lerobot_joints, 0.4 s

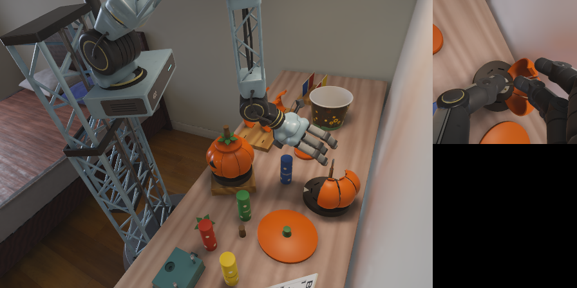R joints 21 48 6 132 -18 -41 47, 678 -105 195, 68 6 -73, 51 -75 41, 11, tips 0 -11 175, 30 51 178, 0 23 178, -30 50 178. Torso joints 693. Base. Camera 510 -794 818, -17 75 -64, 99 10 -14
{"j1.pos": 21.1, "j2.pos": 48.0, "j3.pos": 5.7, "j4.pos": 131.7, "j5.pos": -18.4, "j6.pos": -41.4, "j7.pos": 47.2, "grip.pos": 7, "thumb_x.pos": 0.0, "thumb_y.pos": -10.9, "thumb_z.pos": 174.8, "index_x.pos": 30.3, "index_y.pos": 50.6, "index_z.pos": 178.3, "middle_x.pos": 0.0, "middle_y.pos": 23.3, "middle_z.pos": 178.2, "ring_x.pos": -30.3, "ring_y.pos": 50.3, "ring_z.pos": 178.2, "t1.pos": 693.4, "forward.pos": 0.0, "left.pos": 0.0, "turn_left.pos": 0.0}

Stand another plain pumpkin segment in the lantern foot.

{"j1.pos": 21.2, "j2.pos": 48.4, "j3.pos": 4.0, "j4.pos": 131.8, "j5.pos": -43.6, "j6.pos": -42.0, "j7.pos": 34.7, "grip.pos": 7, "thumb_x.pos": 0.0, "thumb_y.pos": -10.5, "thumb_z.pos": 174.0, "index_x.pos": 30.3, "index_y.pos": 51.4, "index_z.pos": 178.8, "middle_x.pos": 0.0, "middle_y.pos": 23.0, "middle_z.pos": 178.4, "ring_x.pos": -30.3, "ring_y.pos": 50.1, "ring_z.pos": 178.3, "t1.pos": 694.3, "forward.pos": -0.1, "left.pos": 0.0, "turn_left.pos": 0.0}
